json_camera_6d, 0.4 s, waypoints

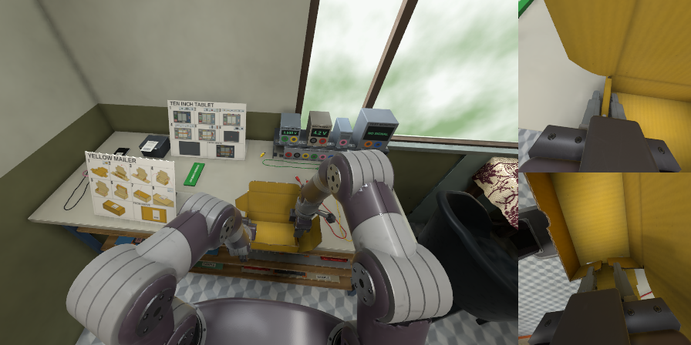R 146 218 800, -5 68 73, 11 -73 68, 33. L -56 207 863, 2 -5 100, 99 13 -2, 19. Base. Camera 793, 0 -70 -72
{"right": {"position": [0.146, 0.218, 0.800], "rotation": [-0.992, -0.120, 0.037, 0.113, -0.725, 0.679], "gripper": 0.033}, "left": {"position": [-0.056, 0.207, 0.863], "rotation": [0.126, -0.991, -0.051, 0.992, 0.127, -0.018], "gripper": 0.019}, "base": [0.000, 0.000, 0.000]}

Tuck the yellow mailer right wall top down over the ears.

{"right": {"position": [0.186, 0.178, 0.741], "rotation": [-0.868, -0.449, 0.211, 0.462, -0.576, 0.674], "gripper": 0.035}, "left": {"position": [-0.056, 0.202, 0.867], "rotation": [0.131, -0.987, -0.094, 0.991, 0.133, -0.007], "gripper": 0.010}, "base": [0.000, 0.000, 0.000]}
